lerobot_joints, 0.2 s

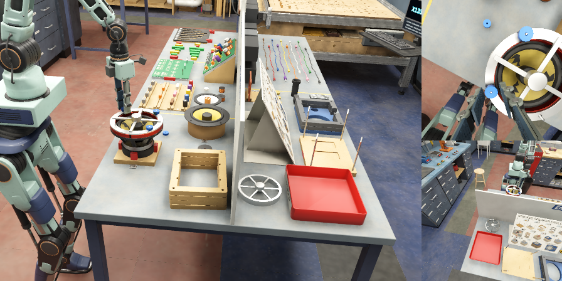R joints 4 10 12 133 -4 36 -34, 364 42 170, 1 0 -100, 70 -72 0, 33. Torso joints 437. Base. Camera 739 -1230 831, -3 85 -53, 100 6 4
{"j1.pos": 4.3, "j2.pos": 10.5, "j3.pos": 12.2, "j4.pos": 132.9, "j5.pos": -3.7, "j6.pos": 36.5, "j7.pos": -33.5, "grip.pos": 24, "t1.pos": 436.8, "forward.pos": 0.0, "left.pos": 0.0, "turn_left.pos": 0.0}

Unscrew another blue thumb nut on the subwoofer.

{"j1.pos": 0.2, "j2.pos": 10.3, "j3.pos": 7.8, "j4.pos": 132.9, "j5.pos": -2.2, "j6.pos": 36.5, "j7.pos": -5.6, "grip.pos": 24, "t1.pos": 436.8, "forward.pos": -0.1, "left.pos": -0.1, "turn_left.pos": 0.0}
